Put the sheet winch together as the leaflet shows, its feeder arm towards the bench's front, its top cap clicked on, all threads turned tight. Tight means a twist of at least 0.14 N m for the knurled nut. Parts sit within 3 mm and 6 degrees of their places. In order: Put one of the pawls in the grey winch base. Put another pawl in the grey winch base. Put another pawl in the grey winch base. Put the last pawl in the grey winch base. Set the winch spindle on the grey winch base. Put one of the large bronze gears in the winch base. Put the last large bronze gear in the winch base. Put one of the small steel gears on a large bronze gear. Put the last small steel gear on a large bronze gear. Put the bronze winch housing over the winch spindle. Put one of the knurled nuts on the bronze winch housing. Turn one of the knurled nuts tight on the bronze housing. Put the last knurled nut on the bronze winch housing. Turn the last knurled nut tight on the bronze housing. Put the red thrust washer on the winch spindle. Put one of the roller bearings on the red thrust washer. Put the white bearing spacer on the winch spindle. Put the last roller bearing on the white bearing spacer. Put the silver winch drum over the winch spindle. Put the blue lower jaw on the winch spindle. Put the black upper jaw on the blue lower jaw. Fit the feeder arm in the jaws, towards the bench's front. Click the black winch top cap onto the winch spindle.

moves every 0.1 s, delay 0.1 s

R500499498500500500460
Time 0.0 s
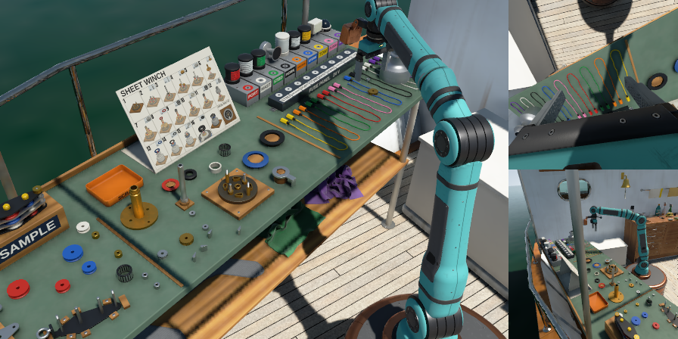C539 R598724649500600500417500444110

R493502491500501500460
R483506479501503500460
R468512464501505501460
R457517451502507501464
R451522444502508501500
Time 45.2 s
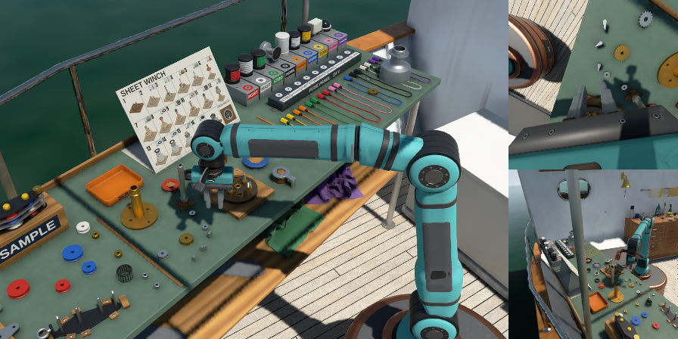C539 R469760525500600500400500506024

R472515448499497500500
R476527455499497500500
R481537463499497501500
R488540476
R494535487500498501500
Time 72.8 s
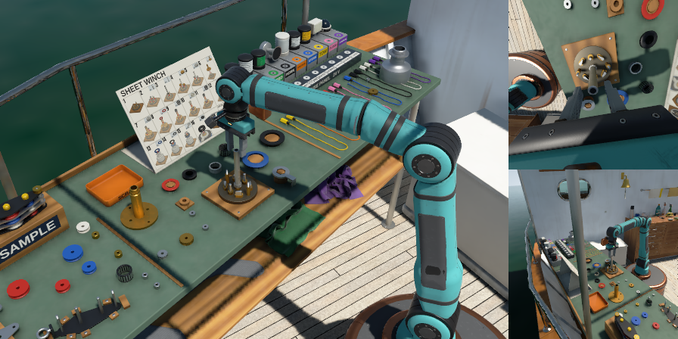C539 R486744572500600500425500566040

R542487531498495502500
R550503537497494502500
R553511539497494502500
R553512539497493502500
R552513539498493502500
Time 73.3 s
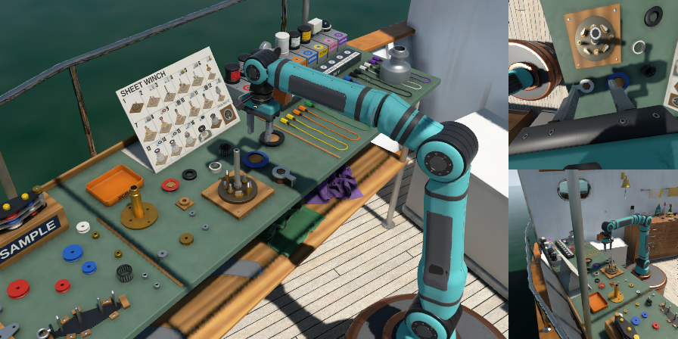C539 R505741586497600495420500560055

R546516534498494502500
R537519526498495501500
R524517516
R512510508500498500500
R504503502
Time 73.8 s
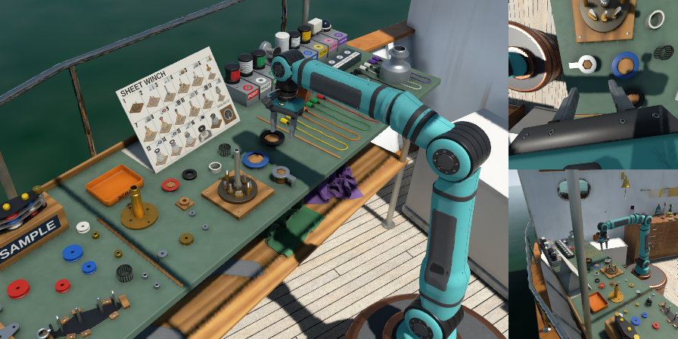C539 R522749599495600491416500554055

hold
hold
hold
hold
B501500500
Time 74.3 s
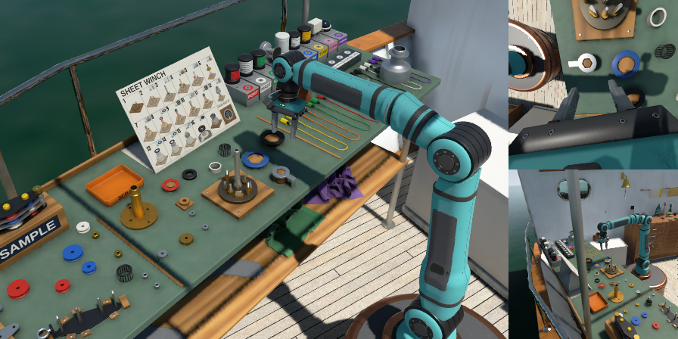C539 R522750599495600492415500553055

B508497500
B520493500
B535487501
B548483501
B556479501
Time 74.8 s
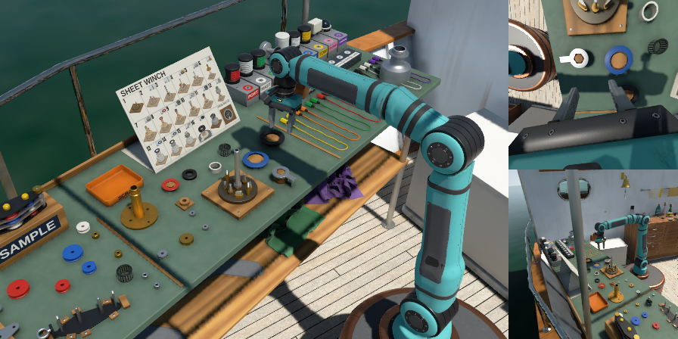C539 R519750608495600492415500553055

B560478501
B558479501
B552481500
B542485500
B529489500
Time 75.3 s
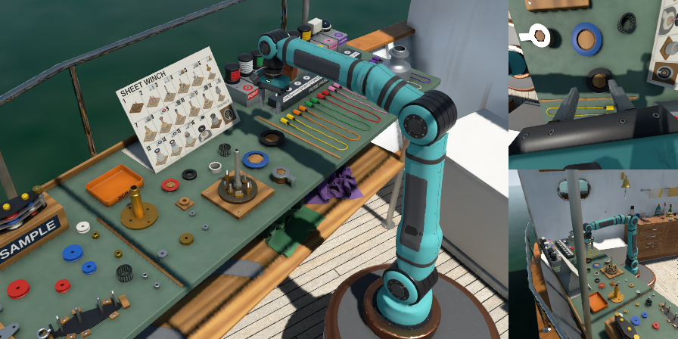C539 R512750635495600492415500553055

B514495500
hold
hold
hold
hold
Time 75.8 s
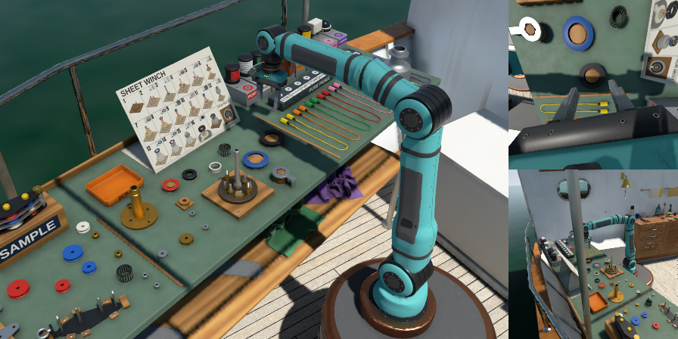C539 R511749642495600492415500553055

hold
hold
hold
R514502510499498501500
R528506521498496501500
R546510535497494502500
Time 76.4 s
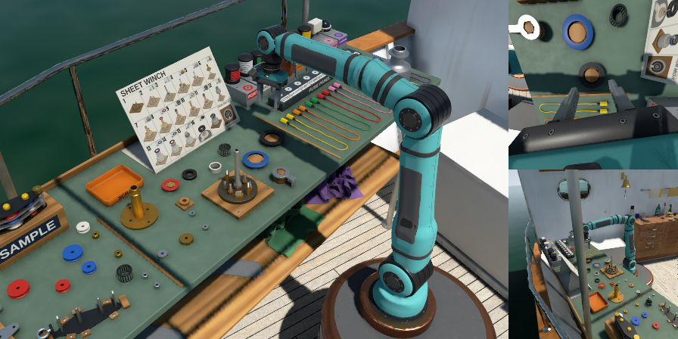C539 R513750644495599491414500552055

R556512542497493502500
R562514546496492502500
R564515548496492502500
R563515548496491501500
R563514548496491501500
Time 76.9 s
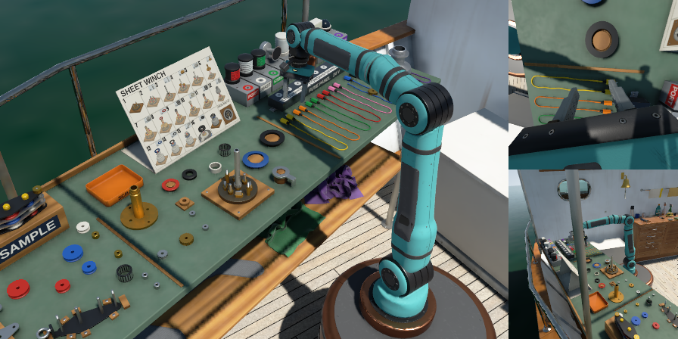C539 R537756662492598484409500542055

R563514548496491501500
R564514548496492501500
R564515548496492501500
R563515547496491501500
R563515548496491501500
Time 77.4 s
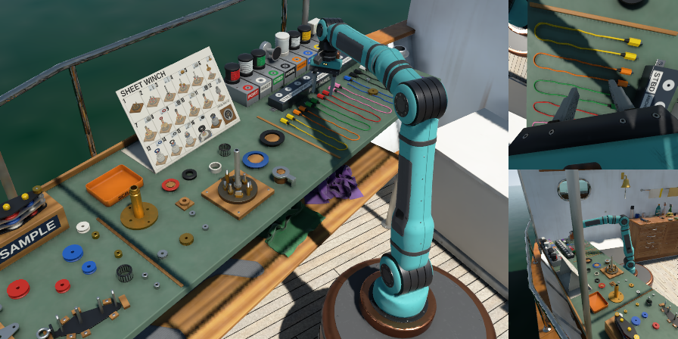C539 R566763683492597477405500530055

R563515548496491500500
R564514548496492500500
R563514547496491500500
R563514547496491500500
R562514547496491500500
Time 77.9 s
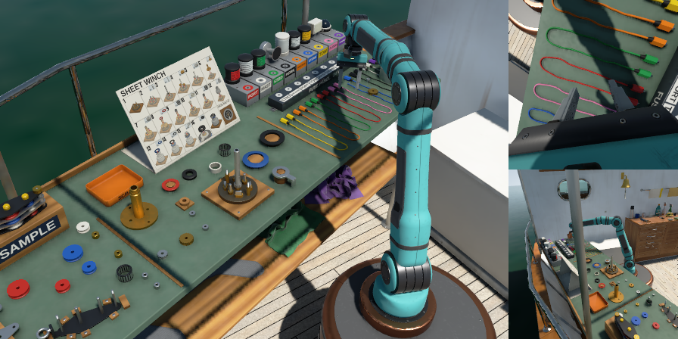C539 R594770705494595469401499517055

R561515546496492500500
R558515543496492499500
R546517534497493499500
R532518524498495499500
R516513511
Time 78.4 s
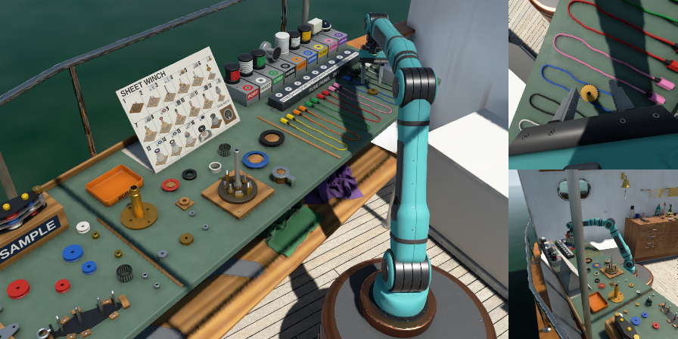C539 R619777723498593463400500505055

R507506504
hold
R499498499
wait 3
R499498498
R498498498
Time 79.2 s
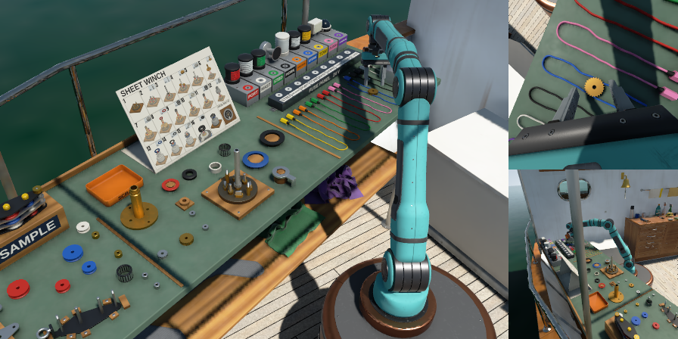C539 R622780725499593463400500504055

hold
hold
hold
R501506497500498500500
R501513495500496500500
R501518495
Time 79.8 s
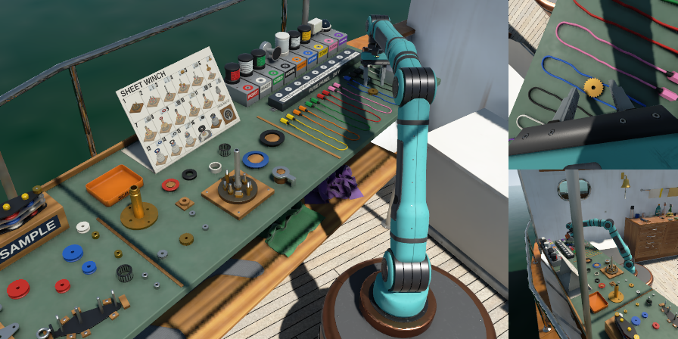C539 R621780725499593463400500503055

R500517496
R500510498
hold
hold
R500498499500500500460
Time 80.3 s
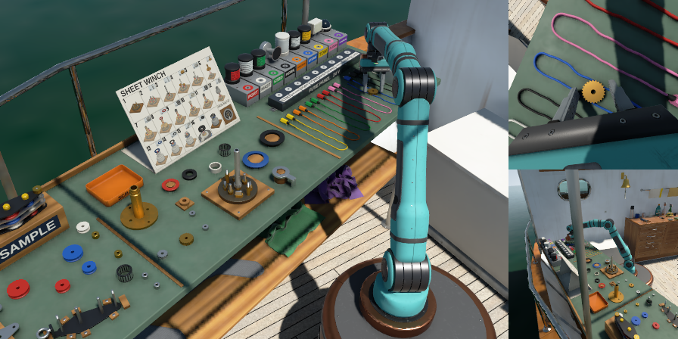C539 R621787724500593462400500500055

R500499499500500500460
R500499499500500500460
R500499499500500500490
R500499499500500500490
R500499499500500500490
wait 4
R495486493
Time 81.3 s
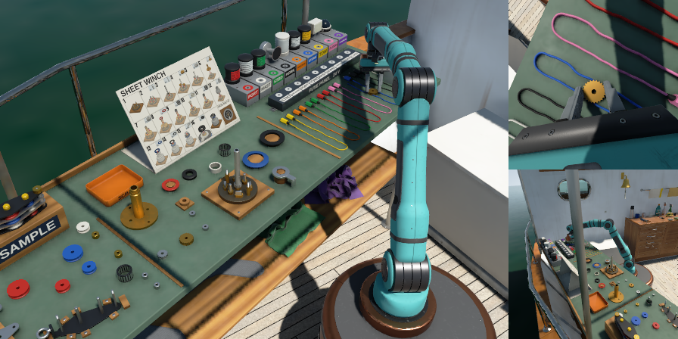C539 R622787724500593462400500500038

R489475486
R474470468500501500500
R461476453500502500500
R450484441500503500500
R447487438
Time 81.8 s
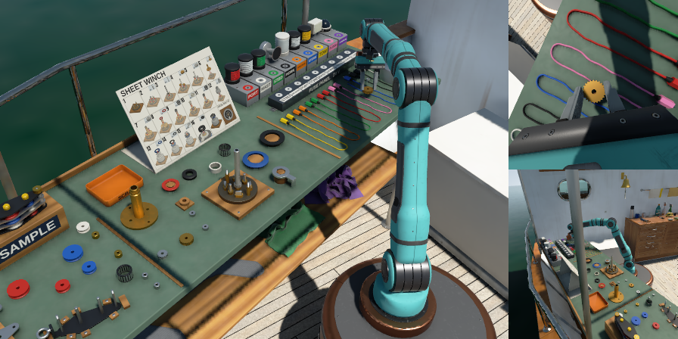C539 R612779713500593462400500501038

R446489437500503500500
R447490437500503501500
R447490437500503501500
R447490438500503501500
R446489438
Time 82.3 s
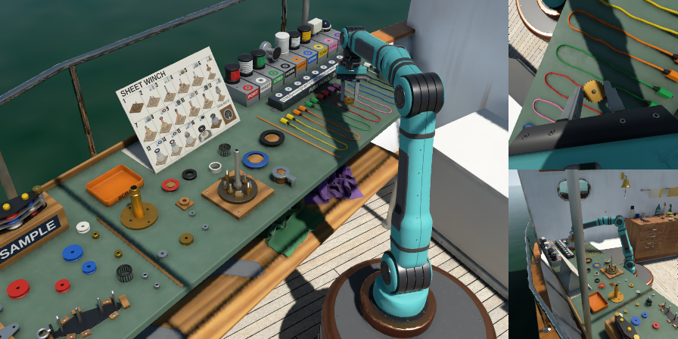C539 R588775686498593463400500505038

R446489438500503500500
R447489437
R447490437500503501500
R446490437500503501500
R446490437
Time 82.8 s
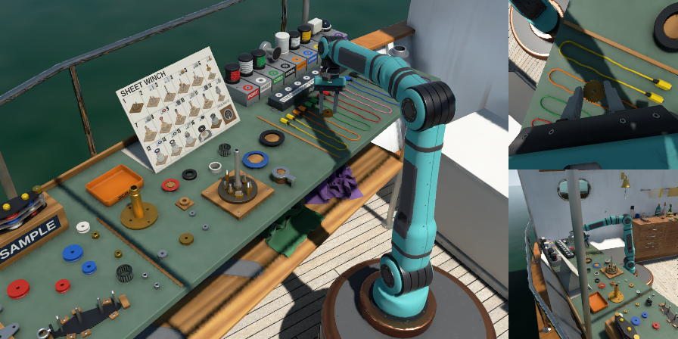C539 R564771659497593463400500509038

R446490437500503500500
R446489438
R446490438499503501500
R446490438499503501500
R447490437499503501500
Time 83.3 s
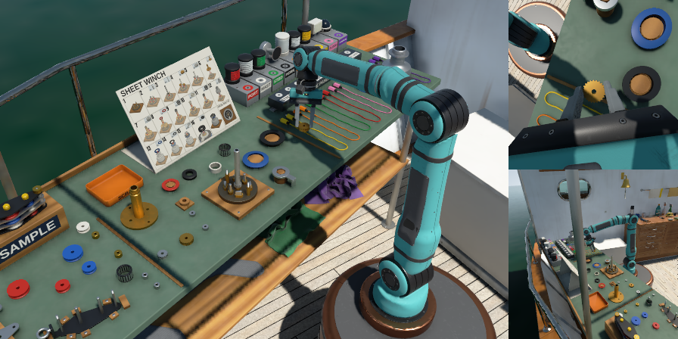C539 R540767632496593463401501513038

R447489437500503501500
R447489438500503501500
R446489438
R446490438499503501500
R446490438
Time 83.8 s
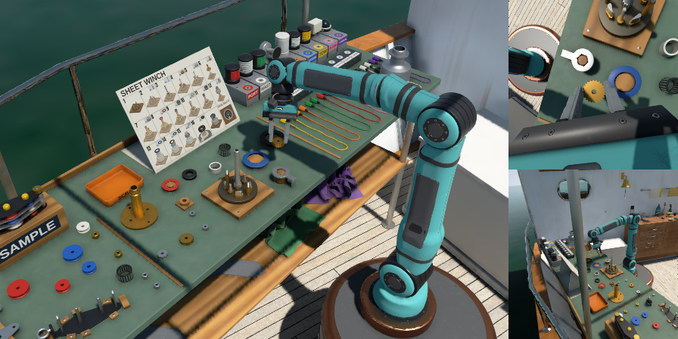C539 R517763605494593464401500516038

R448491439499503501500
R451492443
R460499453499502501500
R471505466499502501500
R484506481
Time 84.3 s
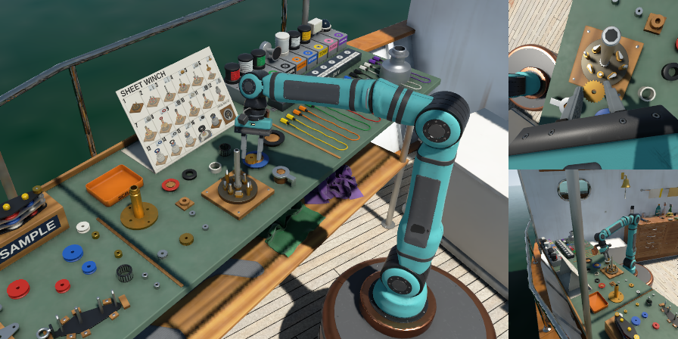C539 R495761581493593463402500520038

hold
R499499499500500500500
hold
hold
hold
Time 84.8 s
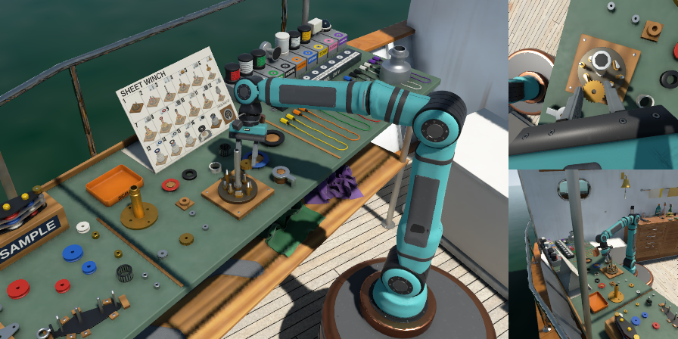C539 R492763578492593463402500521038

hold
hold
R502499501
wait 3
R499503497
R497508495
R496512494
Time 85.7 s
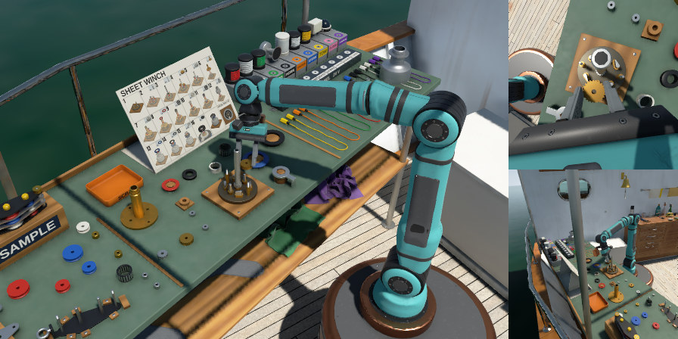C539 R492763578492593463402500521038

R497512495
R499508497
hold
hold
R502498500
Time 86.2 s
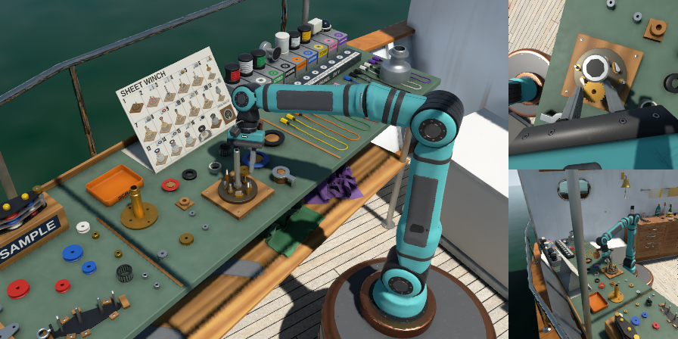C539 R491768576493593463402500521038

hold
R502499500
R501502499
R501506499
R501510499
R502512500
R501513500
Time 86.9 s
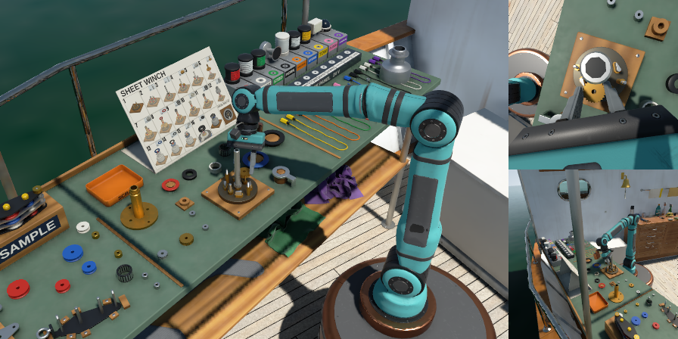C539 R491770576493593463402500521038

R501512500
hold
hold
hold
R502499500500500500510
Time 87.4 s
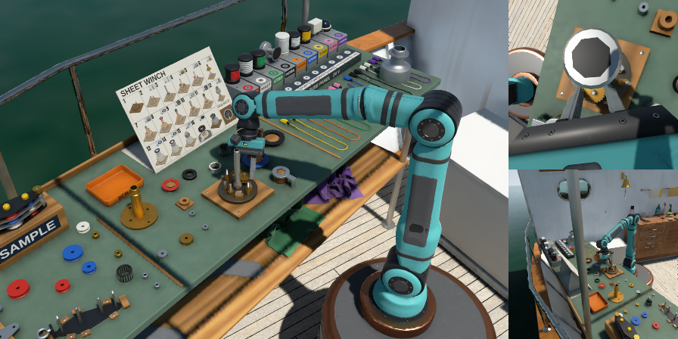C539 R491775576493593463402500520038

R502499500500500500509
hold
hold
R501496499
R501485499
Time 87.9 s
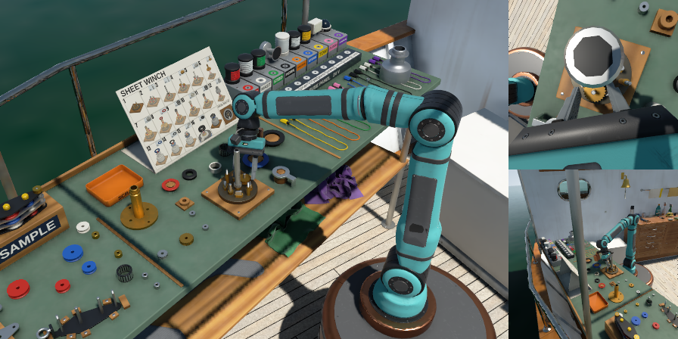C539 R491775576493593463402500520047

R501470500501500500509
R501452500502500500500
R501441500503500500500
R501436500503499500500
R501435500503499500500
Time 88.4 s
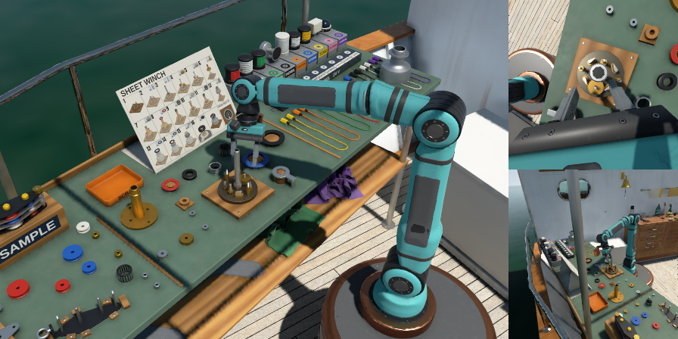C539 R491759576493594466402500521056

R500435499503499499500
R497437495505499499500
R489447483508498498500
R479461470512497498500
R470477458516496497500
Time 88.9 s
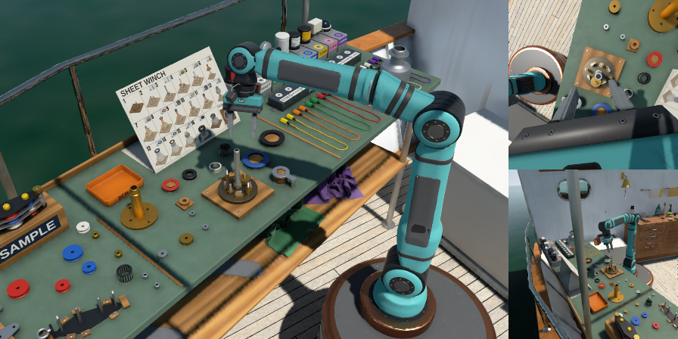C539 R489732573495596474402500519056

R466489453518496498500
R465496451518496498500
R465499451518496498500
R465501451518496498500
R465504451518496498500
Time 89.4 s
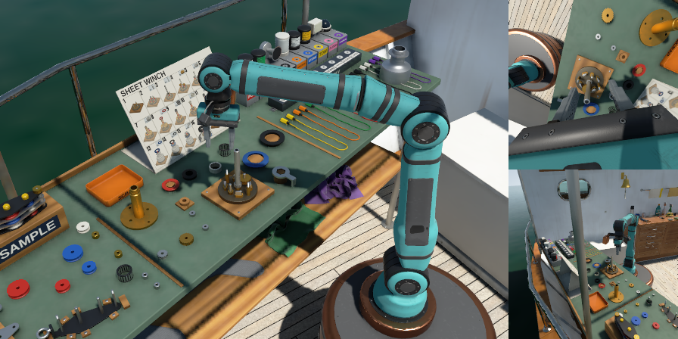C539 R473728553500600501401500513056

R466510453518497499500
R467518455517497499500
R470528459516497499500
R473537463515496499500
R478546470513497500500
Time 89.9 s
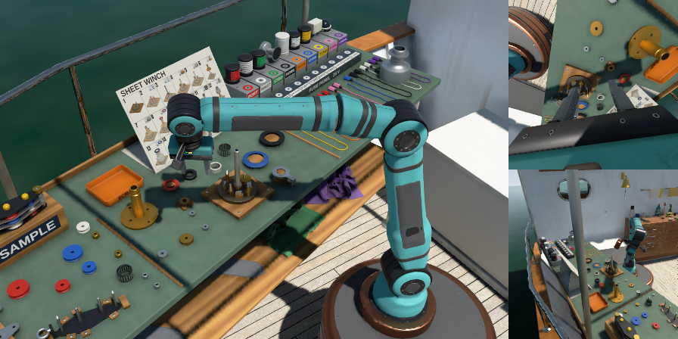C539 R459734535502597525400500508056

R483552475511498500500
R488556482509498500500
R491559486507498500500
R494561491506498500500
R497560494505499500500
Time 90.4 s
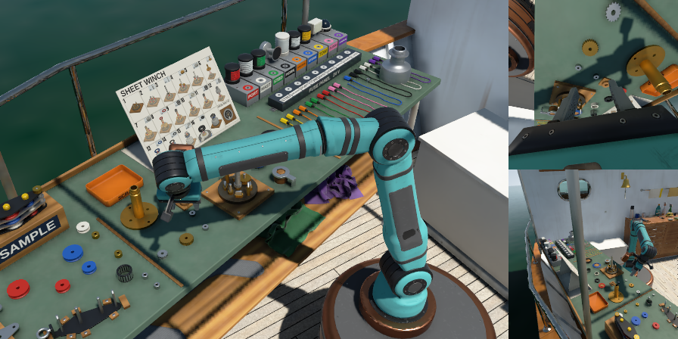C539 R450760524502591542400500504056

R499553497504499500500
R500541498
R501523499501500501500
hold
hold
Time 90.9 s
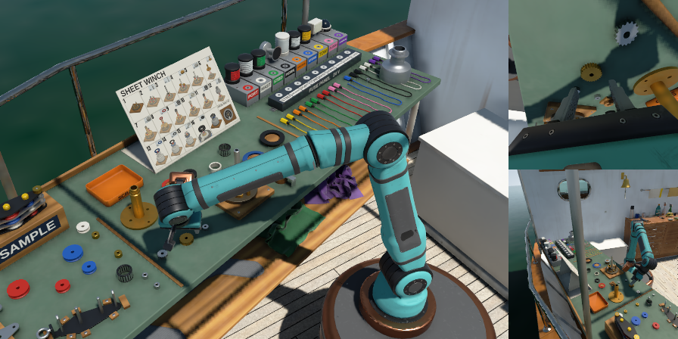C539 R449780523502588547400500503056

hold
R501506501
R501513501500499500500
R501518501
R501516501
R501510500
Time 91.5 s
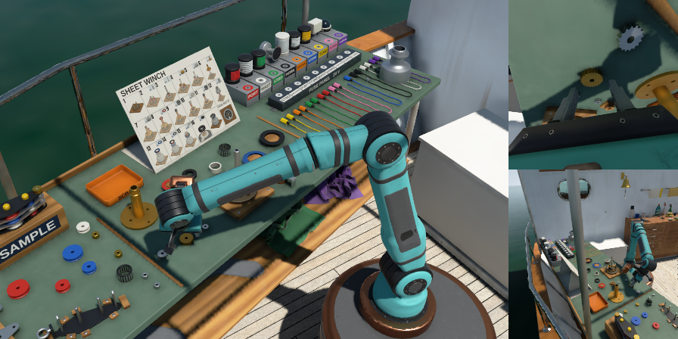C539 R449784523501588547400500503056

hold
hold
R501499500500500500460
R501499500500500500460
R501499500500500500460
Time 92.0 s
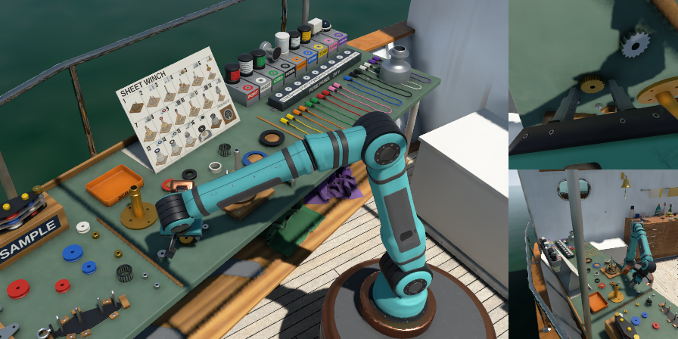C539 R449787523501588547400500503055

R501498500500500500462
hold
hold
R506486506
R512474515500501500500
R523467530500502501500
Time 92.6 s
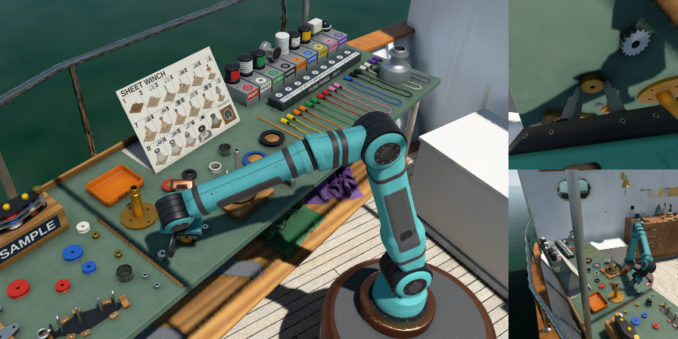C539 R449785525502588547400500503038

R531470541500503501500
R536474549501503500500
R537476551501503500500
R538477552501503500500
R538478552500504500500
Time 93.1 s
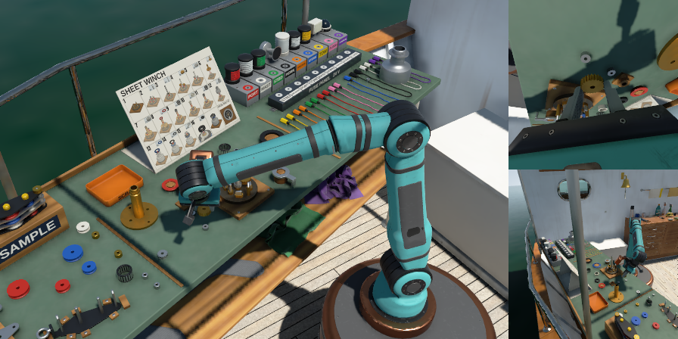C539 R463774543503588547400500507038

R538478551
R536481549500503500500
R530491540501502500500
R522501529501502500500
R512505515
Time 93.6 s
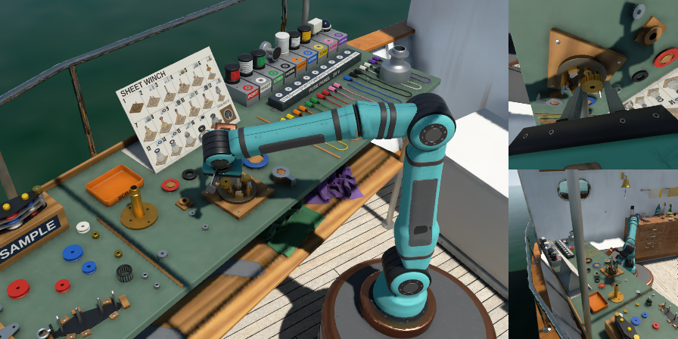C539 R478767564505589546401499511038

hold
R502499501
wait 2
R502502500
R502506500
R502511500
